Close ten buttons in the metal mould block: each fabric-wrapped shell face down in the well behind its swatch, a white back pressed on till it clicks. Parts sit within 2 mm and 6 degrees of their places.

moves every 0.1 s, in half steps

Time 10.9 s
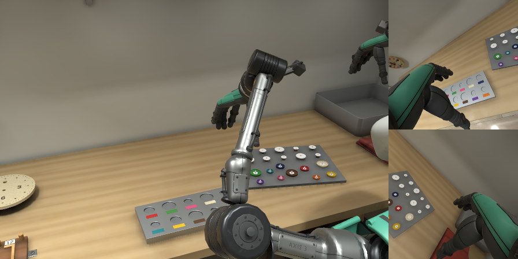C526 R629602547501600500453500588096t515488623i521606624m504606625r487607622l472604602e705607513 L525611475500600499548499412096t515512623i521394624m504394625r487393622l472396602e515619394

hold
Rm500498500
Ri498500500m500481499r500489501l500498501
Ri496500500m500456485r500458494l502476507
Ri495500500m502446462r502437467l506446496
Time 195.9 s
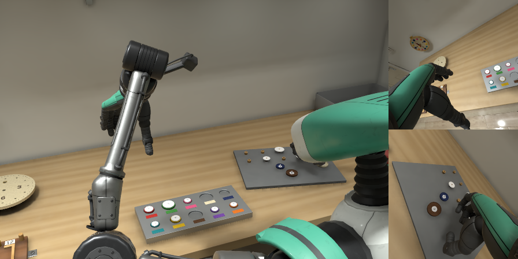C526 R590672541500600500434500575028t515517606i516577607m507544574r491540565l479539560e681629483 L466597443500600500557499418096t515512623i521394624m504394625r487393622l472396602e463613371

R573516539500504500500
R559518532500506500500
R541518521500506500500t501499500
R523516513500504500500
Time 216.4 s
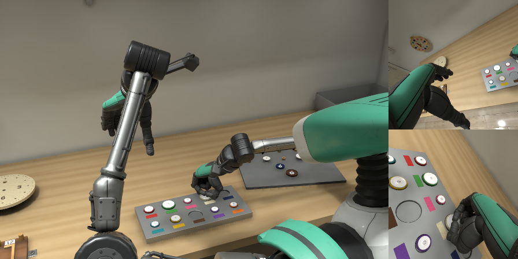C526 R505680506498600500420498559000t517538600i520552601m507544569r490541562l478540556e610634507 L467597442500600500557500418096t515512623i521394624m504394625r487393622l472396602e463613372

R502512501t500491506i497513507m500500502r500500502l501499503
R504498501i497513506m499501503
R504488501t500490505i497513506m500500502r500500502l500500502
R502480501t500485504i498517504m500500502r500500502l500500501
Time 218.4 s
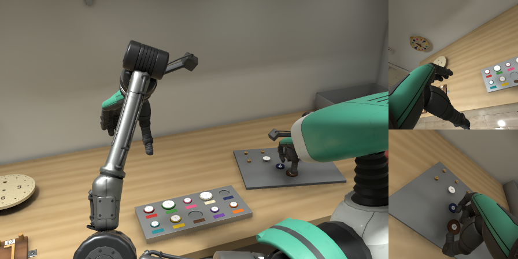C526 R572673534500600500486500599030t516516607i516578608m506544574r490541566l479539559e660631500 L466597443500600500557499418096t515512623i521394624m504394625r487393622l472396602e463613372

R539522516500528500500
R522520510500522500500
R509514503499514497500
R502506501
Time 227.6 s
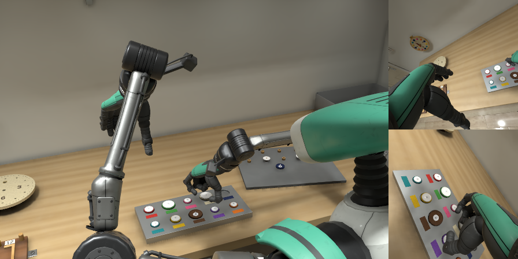C526 R503669490500600500420500560026t516519606i516575607m506544574r490540566l479539560e605628505 L466597443500600500557499418096t515512623i521394624m504394625r487393622l472396602e463613372

R574486561500506500500
R579488565500506500500
R580492565501506498500
R580494566501506498500
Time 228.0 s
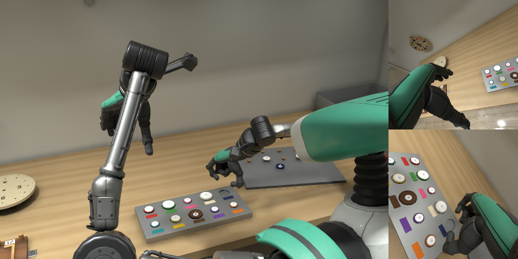C526 R521666505499600500423500564026t516519606i516575607m506544574r490540566l479539560e623628508 L466597443500600500557499418096t515512623i521394624m504394625r487393622l472396602e463613372

R580496566500506500500
R580498566500506500500
R580500566
R579500565501504498500
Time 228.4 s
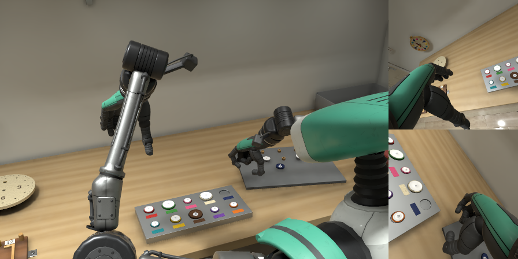C526 R536666518499600500426499567026t516519606i516575607m506544574r490540566l479539560e642629507 L466597443500600500557499418096t515512623i521394624m504394625r487393622l472396602e463613372

R580500566501506498500
R580502566500506500500
R580504566500506500500
R580504566500506500500
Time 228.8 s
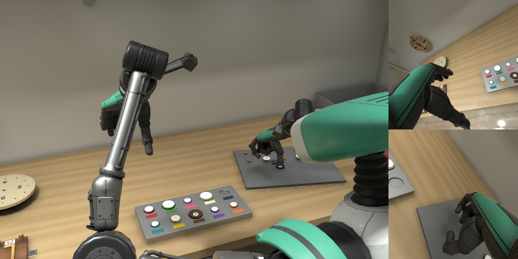C526 R553666532500600500428500570026t516519606i516575607m506544574r490540566l479539560e656630502 L466597443500600500557499418096t515512623i521394624m504394625r487393622l472396602e463613372

R580506566500506500500
R580510566500506500500
R580512566500506500500
R577512564501506498500
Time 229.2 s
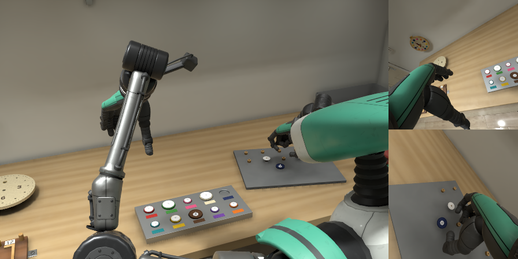C526 R571668547500600500432500573026t516519606i516575607m506544574r490540566l479539560e667631496 L466597443500600500557499418096t515512623i521394624m504394625r487393622l472396602e463613372

R572518558501506498500
R563520550500506500500
R551524542500506500500
R536524530500506500500
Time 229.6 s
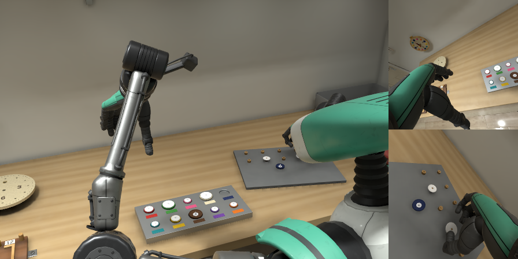C526 R586673560500600499435500576026t516519606i516575607m506544574r490540566l479539560e671631493 L466597443500600500557499418096t515512623i521394624m504394625r487393622l472396602e463613372

R522522516503506499500
R509516505
R500506500500502500500
hold
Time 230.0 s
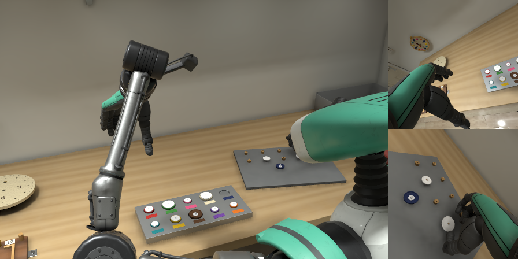C526 R589676562500600500437500578026t516519606i516575607m506544574r490540566l479539560e672632492 L466597443500600500557499418096t515512623i521394624m504394625r487393622l472396602e463613372

hold
hold
R501502498
R499508496
R501514498
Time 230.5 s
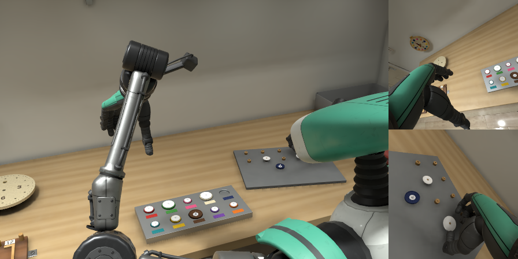C526 R589677561500600500437500578026t516519606i516575607m506544574r490540566l479539560e672632492 L466597443500600500557499418096t515512623i521394624m504394625r487393622l472396602e463613372

R500516500
R500514500
R500508500
R501504498
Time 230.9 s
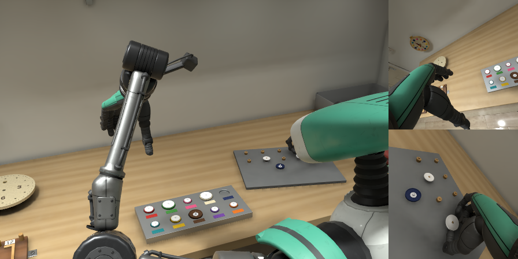C526 R589680562500600500437500578026t516519606i516575607m506544574r490540566l479539560e672633492 L466597443500600500557499418096t515512623i521394624m504394625r487393622l472396602e463613372

R501502498
R500502500
hold
Rt501505500i501495500
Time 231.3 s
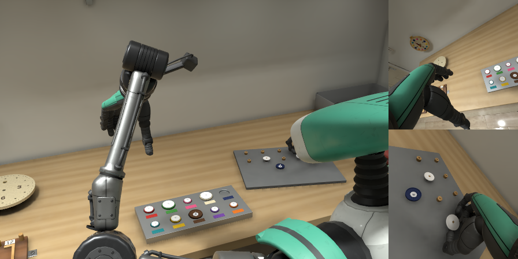C526 R589680562500600500438500578026t516519606i516575607m506544574r490540566l479539560e672633492 L466597443500600500557499418096t515512623i521394624m504394625r487393622l472396602e463613372

hold
Ri500495500
Ri500496501
Rt500499500i500496501
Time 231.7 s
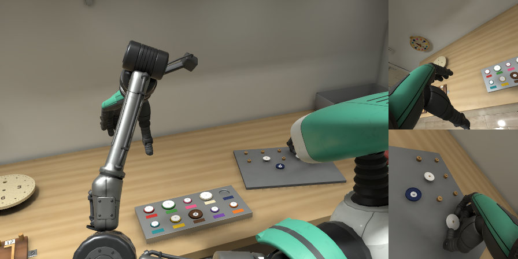C526 R589680562500600500437500578018t517523607i517569608m506544574r490540566l479539560e672633492 L466597443500600500557499418096t515512623i521394624m504394625r487393622l472396602e463613372

Rt499496500i500495500
Rt500501499i500499499l500500499
Rt500503499i500499498m500500497r500500497l500500497
hold
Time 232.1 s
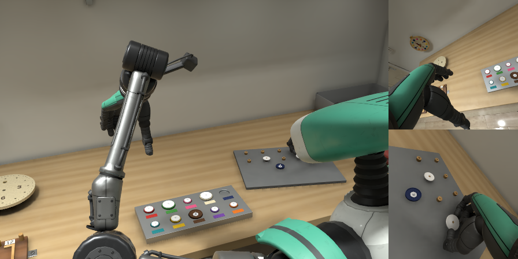C526 R589680562500600500438500578018t517523606i517568607m507544573r490540565l479539559e672633492 L466597443500600500557499418096t515512623i521394624m504394625r487393622l472396602e463613372

Rt500502500i500497500m500500497r500500497l501500497
Ri500497500m500500497r500500497
Rt500502500m500500497l500501498
Ri501496499m500500497r500501498
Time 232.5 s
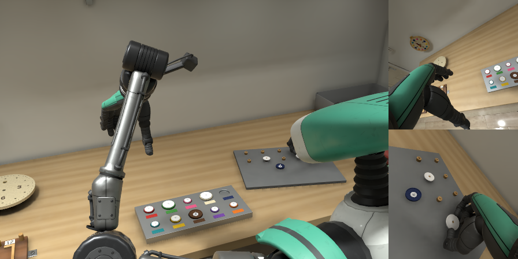C526 R589680562500600500437500578017t517524607i517567608m507544569r490540561l479540555e672633492 L466597443500600500557499418096t515512623i521394624m504394625r487393622l472396602e463613372

R500496500t500502499l500501499
R500490500r500501499
R500484500m500500499r500501499l500500499
R501478498
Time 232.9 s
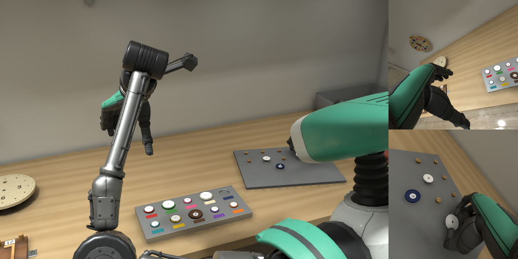C526 R589678562500600500438500578016t517524607i518567608m507544567r490542560l478541554e672632492 L466597443500600499557499418096t515512623i521394624m504394625r487393622l472396602e463613372

R494474494e503488499
R480472484500498500500
R462474469500496500500
R446480455500494500500
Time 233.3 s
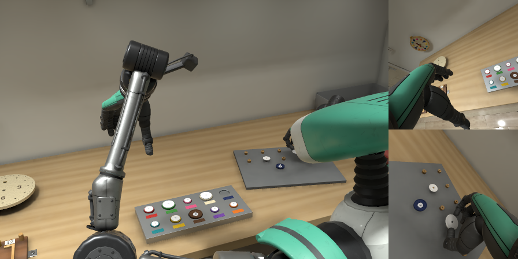C526 R585673558500600500436500577016t517525607i518567608m507544567r490542559l478540554e671631493 L466597443500600500557499418096t515512623i521394624m504394625r487393622l472396602e463613372

R433482446500494500500
R425486438500494500500
R421490435500494500500
R420492434500494500500
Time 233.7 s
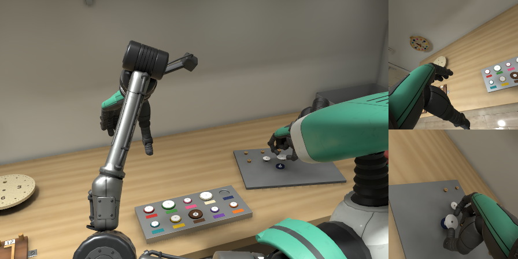C526 R567670543500600500433500574016t517525607i518567608m507544567r490542559l478540554e665631497 L466597443500600499557499418096t515512623i521394624m504394625r487393622l472396602e463613372

R420492434500494500500
R420494434498494499500e449494528
R420496434498494499500
R420498434500494500500
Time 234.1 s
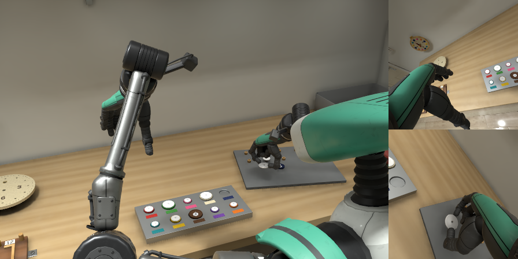C526 R550669529501600500430500571016t517525607i518567608m507544567r490542559l478540554e653630503 L466597443500600499557499418096t515512623i521394624m504394625r487393622l472396602e463613372

R420500433499494502500
R422500433499494502500
R421500435500494500500
R420500434500494500500
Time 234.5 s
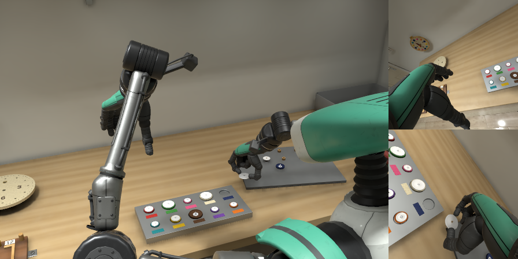C526 R533669515500600500426500568016t517525607i518567608m507544567r490542559l478540554e638631507 L466597443500600499557499418096t515512623i521394624m504394625r487393622l472396602e463613372

R420502434500494500500
R421504435500494500500
R421506435500494500500
R421508435500494500500
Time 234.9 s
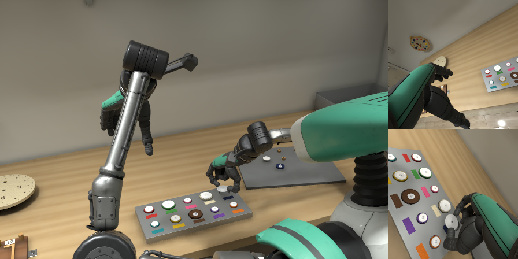C526 R516670501501600500424501565016t517525607i518567608m507544567r490542559l478540554e619631508 L466597443500600499557499418096t515512623i521394624m504394625r487393622l472396602e463613372

R423508436499494502500
R428510440501494503500
R439514450502494501500
R453514459500494500500
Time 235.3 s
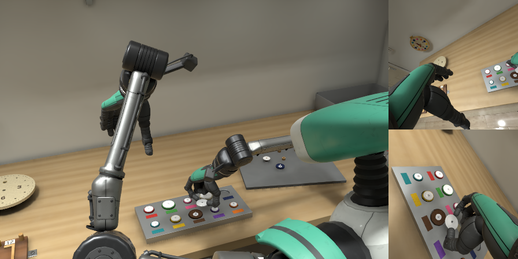C526 R501673489501600500421500561016t517525607i518567608m507544567r490542559l478540554e602631505 L466597443500600499557499418096t515512623i521394624m504394625r487393622l472396602e463613372

R467514473
R482514485499496502500
R492510493
hold
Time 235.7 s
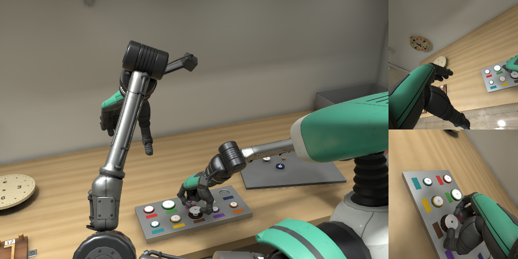C526 R497676485500600500419500559016t517525607i518567608m507544567r490542559l478540554e597632503 L466597443500600500557499418096t515512623i521394624m504394625r487393622l472396602e463613372

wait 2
R500500500
R500502500
R500506500
R500508500
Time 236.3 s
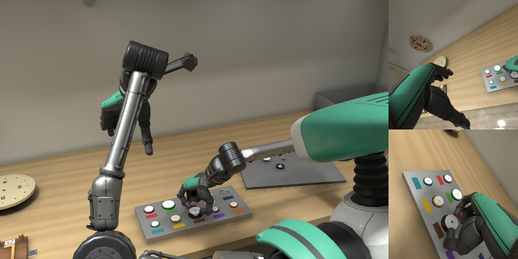C526 R497676486500600500419500559016t517525607i518567608m507544567r490542559l478540554e597633503 L466597443500600500557499418096t515512623i521394624m504394625r487393622l472396602e463613372

R502508501
R502506501
R500504500
hold
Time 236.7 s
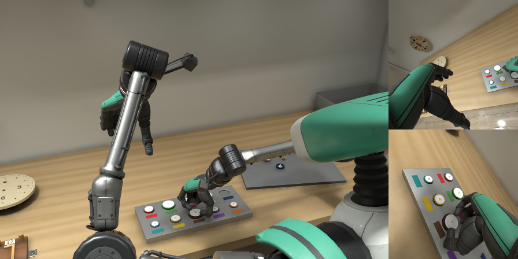C526 R497678486500600500419500559016t517525607i518567608m507544567r490542559l478540554e597634503 L466597443500600500557499418096t515512623i521394624m504394625r487393622l472396602e463613372

hold
hold
Rt500501500i500498499
Rt500499500i500499500
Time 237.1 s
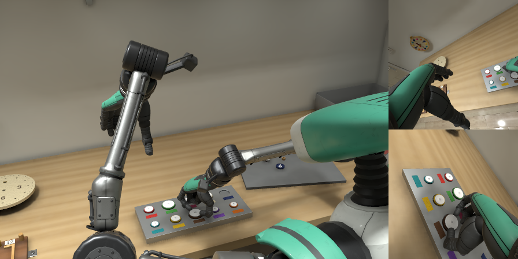C526 R497678486500600500419500559016t517525607i517567608m507544567r490542559l478540554e597634503 L466597443500600500557499418096t515512623i521394624m504394625r487393622l472396602e463613372

Ri500501500
Rt500498500i500502500
Rt499496500i499505500m500500501r500500501l500500501
Rt499498500i499505500m500500504r500499503l501499502
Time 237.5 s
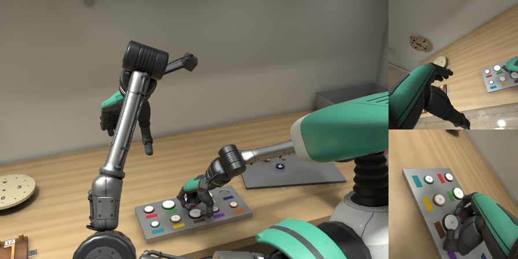C526 R497678486500600500419500559021t516521607i517571608m507544567r490542560l478540554e597634503 L466597443500600500557499418096t515512623i521394624m504394625r487393622l472396602e463613372

Rt500499500m500500506r500499505l501498503
Rm500500505l501498503
R501498498t500502500i500498499m500500504r500499504l500500504
R499494497t500506499i501493498m500500501r500500501l500501501
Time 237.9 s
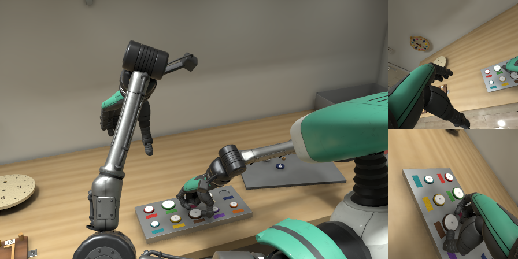C526 R497678485500600500419500559021t516522607i517572608m507544574r490540565l479539559e597634503 L466597443500600500557499418096t515512623i521394624m504394625r487393622l472396602e463613372

R497492497t501505500i501495500m500500501r500500501l500501502
R498494499t501509500i500495501l500500501
R500496500i500496501
Rt500502500i500495500
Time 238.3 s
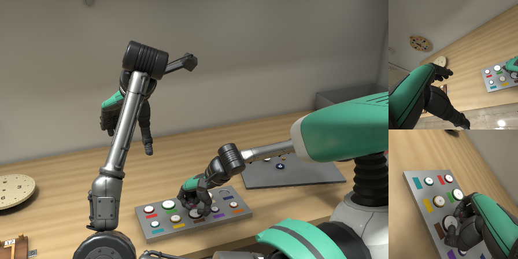C526 R497677485500600500419500559008t517531607i517565608m507544574r490540566l478539560e596633502 L466597443500600500557499418096t515512623i521394624m504394625r487393622l472396602e463613372

R502502501
R500510500t501500500i500498500
R500518500t500502500
R501522498t500502498i501495498l500500499
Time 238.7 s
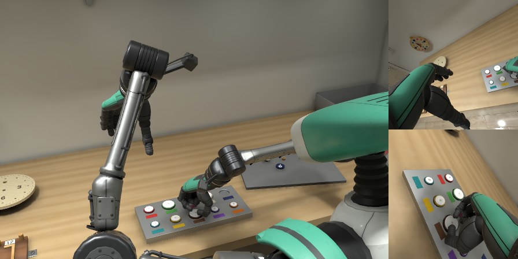C526 R497678485499600500419499559007t517531606i518562607m507544574r490540566l478539560e597634502 L466597443500600500557500418096t515512623i521394624m504394625r487393622l472396602e463613372

R503530499t501508496i502490496m500500497r500500497l501500497
R503538499t502512495i503487494
R502542501t501509498i501492498m500500497r500500497l501501497
R502542501t501503502i500497502m500500497r500500497l501501497
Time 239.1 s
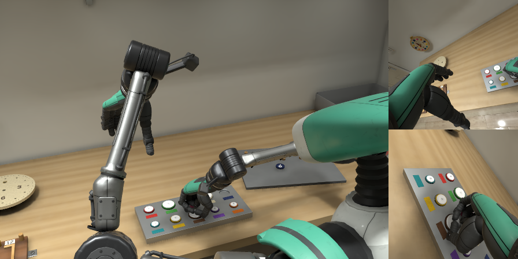C526 R497680485498600500419498559000t517538600i520553601m507544571r490540562l479540556e597635502 L467597442500600500557500418096t515512623i521394624m504394625r487393622l472396602e463613372

R502542501t501499504i499500504m500500497r500500497
Rt501496505i499503505m500500497r500500497l500500498
Rm500500497l500500498
Ri499504506m500500497r499501498l500501499
Rt500495506m500500499r499502499l500501500
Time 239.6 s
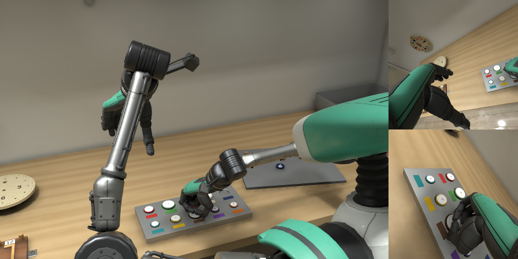C526 R497680485498600501419498559000t517538600i520552601m507544566r490541559l479541553e597635502 L467597442500600500557500418096t515512623i521394624m504394625r487393622l472396602e463613372

R502534501i498505506m500500501r500501500
R502522501t501493506i498509507m500500504r500500503l501499502
R502510501t500491506i497512507r500500504l500499504
R502496501i497513507m500498505r500499503
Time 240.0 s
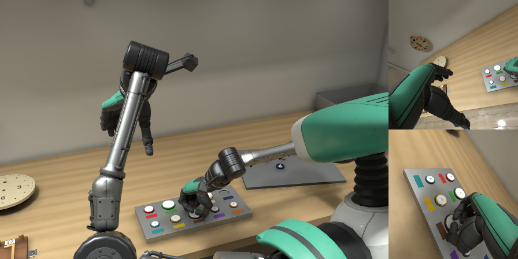C526 R497679485499600500419499559001t517534603i519557604m507544569r490541562l479540556e597634503 L466597443500600500557499418096t515512623i521394624m504394625r487393622l472396602e463613372

R503486499t500490506i497514506m500499504r500500502l500500503
R503478499t500485505i498517503r500500502
R509472505500502500500t499489501i498513500m499501502r500500502l500500502
R520470516500506500500t500495499i500504499r500500502
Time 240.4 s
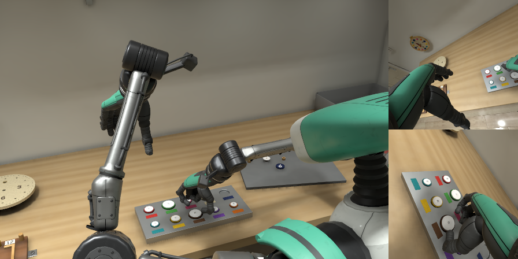C526 R498674486500600500420500560025t517519607i516576608m506543573r490541564l478540559e597632503 L466597443500600500557500418096t515512623i521394624m504394625r487393622l472396602e463613372

R536474530500510500500i500498499l500499501
R552480544500514500500t500501499r500500501
R565484556500518500500
R573488563500518500500
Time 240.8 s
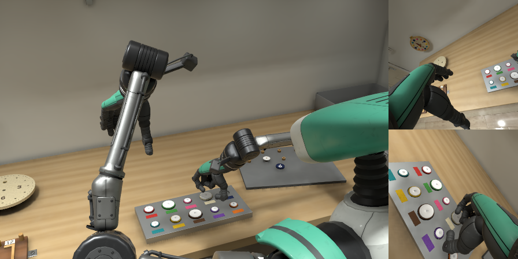C526 R510670496499600500427499569023t517520606i516573607m506543574r490541566l478539560e607630506 L466597443500600500557499418096t515512623i521394624m504394625r487393622l472396602e463613372

R577490564501518498500t500501500
R579494565501518498500
R578496567500518500500
R578500567498518499500
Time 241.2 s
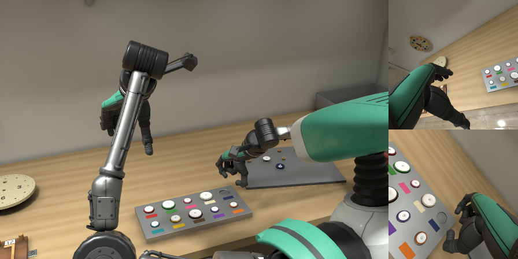C526 R527669511499600500437499578022t517521606i517573607m506543574r490541566l478539560e624630508 L466597443500600500557499418096t515512623i521394624m504394625r487393622l472396602e463613372

R578500567499518497500
R578500567501518498500
R579502565500518500500
R579506565500518500500
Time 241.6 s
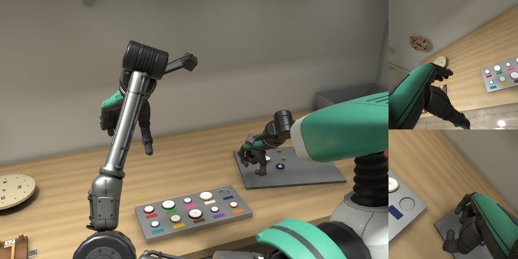C526 R543669525499600500449500586022t517521606i517573607m506543574r490541566l478539560e640630507 L466597443500600500557499418096t515512623i521394624m504394625r487393622l472396602e463613372

R578508567501518498500
R576510566501518498500
R573512563500516500500
R568514559500518500500e547498481
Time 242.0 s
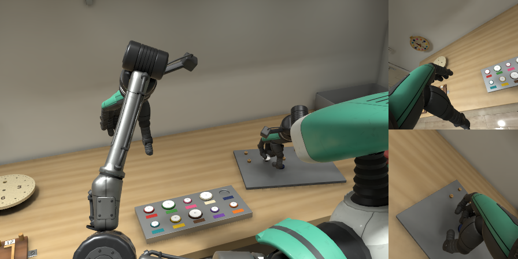C526 R560671539500600500460500592022t517521606i516573607m506543574r490541566l478539560e653631503 L466597443500600500557499418096t515512623i521394624m504394625r487393622l472396602e463613372

R559518549500518500500e533496484
R546520538501518498500
R531520526501516498500
R516520514500514500500
